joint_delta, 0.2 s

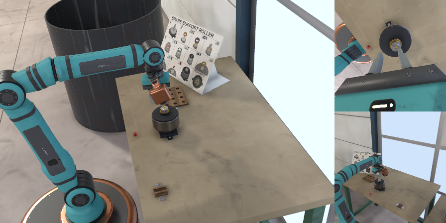R joints -5 -17 109 0 87 105, 487 35 166, 0 0 -100, 99 -17 0, 41. Base. Camera 344 -1288 1063, 10 80 -59, 98 -20 -10

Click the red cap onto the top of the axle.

R490448559500493404487 B500500500
